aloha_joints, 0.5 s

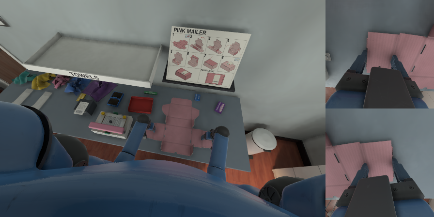R joints 14 -6 90 4 -79 -17, 405 -277 16, 10 6 -99, 5 -100 -5, 72. L joints -6 -7 91 2 -78 3, 402 171 15, 9 -5 -99, -5 -100 5, 71. Torso joints 787. Base. Head 10 60. Camera 96 11 916, 49 9 -87, 17 -98 0
[-0.108, -0.127, 1.595, 0.042, -1.370, 0.058, 0.76, 0.239, -0.103, 1.572, 0.078, -1.387, -0.297, 0.76, 0.787, 0.000, 0.000, 0.000, 0.174, 1.048]

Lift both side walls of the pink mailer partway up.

[-0.032, -0.300, 1.736, 0.207, -1.039, 0.032, 0.74, 0.389, -0.244, 1.694, 0.353, -1.168, -0.418, 0.75, 0.787, 0.000, 0.000, 0.000, 0.173, 1.048]
